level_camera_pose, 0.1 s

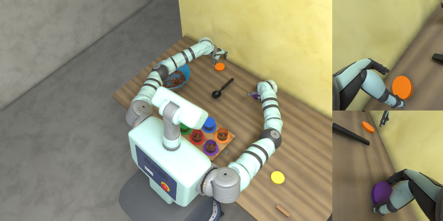R 341 1278 894, 0 100 -1, 16 1 99, 57, tips 13 4 105, 18 73 106, 3 74 105. L 154 1235 1120, 0 100 0, -83 0 -56, 72, tips 12 4 104, 17 -79 107, 4 -83 105. Base. Camera 1292, -11 83 54, 99 13 0
R585820474500600499516501599057t500500500i500500500m500500500 L538809530500600500417500444072t500500500i500500500m500500500 B500500500

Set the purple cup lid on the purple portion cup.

R585820474500600499516501599040t500510500i500499500m500497500 L538809530500600500417500444073i501496498
